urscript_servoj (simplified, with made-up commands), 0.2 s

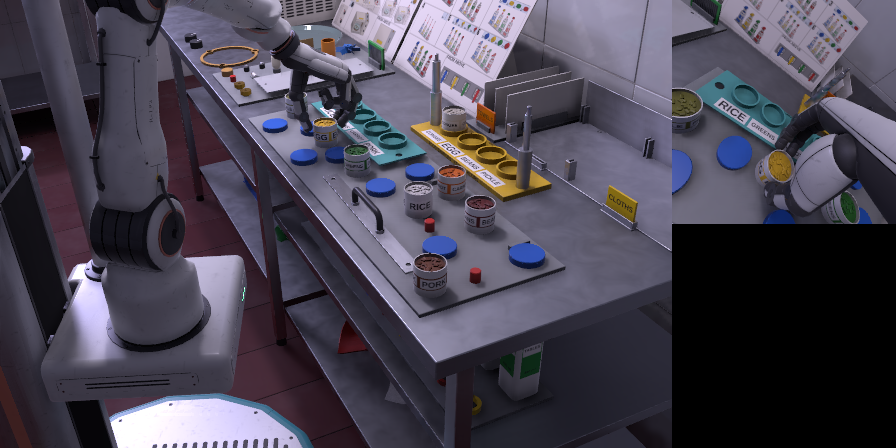R joints -69 9 109 -53 50 59, 343 516 63, 0 0 -100, 92 38 0, 53, tips 22 29 176, 34 104 178, 9 104 178, -14 57 94, -30 55 84. Torso joints 323. Camera 378 -976 722, -1 85 -53, 100 -2 -5
servoj([-1.2062, 0.1504, 1.8939, -0.9205, 0.8704, 1.0232])
rq_move(155)
set_thumb([0.022, 0.029, 0.176])
set_index([0.034, 0.104, 0.178])
set_middle([0.009, 0.104, 0.178])
set_ring([-0.014, 0.057, 0.094])
set_little([-0.030, 0.055, 0.084])
set_torso([0.323])

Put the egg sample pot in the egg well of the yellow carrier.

servoj([-1.2058, 0.1568, 1.9035, -0.9292, 0.8548, 1.0453])
rq_move(164)
set_thumb([0.022, 0.033, 0.176])
set_index([0.033, 0.101, 0.178])
set_middle([0.009, 0.102, 0.177])
set_ring([-0.014, 0.057, 0.092])
set_little([-0.030, 0.055, 0.083])
